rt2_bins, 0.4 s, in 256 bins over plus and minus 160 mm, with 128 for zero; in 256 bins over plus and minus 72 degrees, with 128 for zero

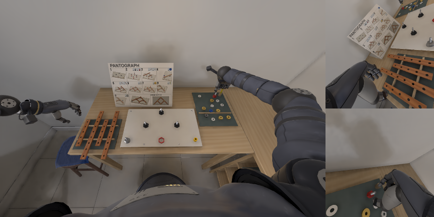R 653 -499 87, -1 1 -100, 55 -84 -1, 19, tips 15 23 124, 15 71 126, 6 43 75, -10 40 66, -22 40 59. L 503 413 153, 0 0 -100, -74 67 0, 42, tips 15 -18 124, 21 -75 125, 4 -75 125, -12 -76 122, -28 -78 109. Base. Head -9 53. Camera 124 -11 640, 60 -9 -80, -15 -99 0

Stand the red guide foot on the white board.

0 129 126 123 127 128 128 204 128 128 128 128 128 128 128 128 128 128 128 128 128 128 128 128 128 128 128 128 128 144 128 128 128 128 128 128 128 128 128 128 128 128 128 128 128 128 128 128 128 128
